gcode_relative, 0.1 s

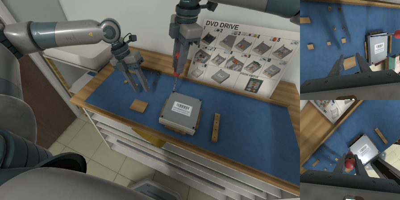R 565 99 196, -1 -1 -100, -79 -62 2, 33. L 506 238 79, -1 -40 -92, -2 -92 40, 50. Camera 126 32 510, 59 25 -77, 39 -92 0

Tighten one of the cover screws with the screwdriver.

T1 G91 G1 X0.8 Y0.4 Z0.0 A-0.1 B-0.2 C-12.3 S22.7
